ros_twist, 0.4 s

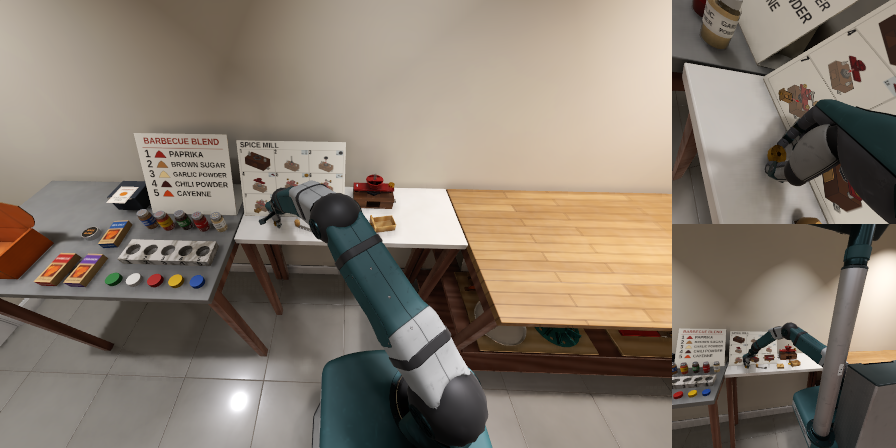R 663 416 16, 0 0 -100, 84 55 0, 12, tips 15 27 124, 15 65 126, 6 43 75. Base. Head 0 49. Camera 18 173 747, 66 0 -75, 0 -100 0

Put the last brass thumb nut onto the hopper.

twist: {linear: {x: 0.000, y: 0.000, z: 0.000}, angular: {x: 0.00, y: 0.00, z: 0.00}}
gripper: {position: 0.000}
thumb: {thumb_x: 0.002, thumb_y: 0.027, thumb_z: -0.007}
index: {index_x: 0.005, index_y: -0.028, index_z: -0.009}
middle: {middle_x: 0.000, middle_y: 0.000, middle_z: -0.007}
cmd_vel: {linear: {x: 0.000, y: 0.000}, angular: {z: 0.000}}
head: {pan: 0.00, tilt: 0.00}
